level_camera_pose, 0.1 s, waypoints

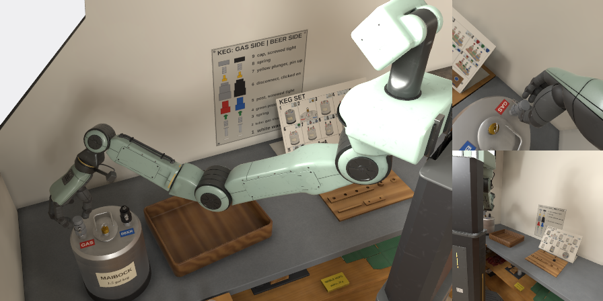R -460 1035 958, 0 100 1, -88 0 -48, 30, tips 19 31 149, 31 80 150, 8 81 150, -13 48 80. Base. Camera 2115, -2 64 77, 100 3 0
R385759489500600501412500452030t500500500i500500500m500500500r500500500 B500500500

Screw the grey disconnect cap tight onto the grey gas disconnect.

R385759489501600500429500430021t501505500i500496500m500496500 B501500500
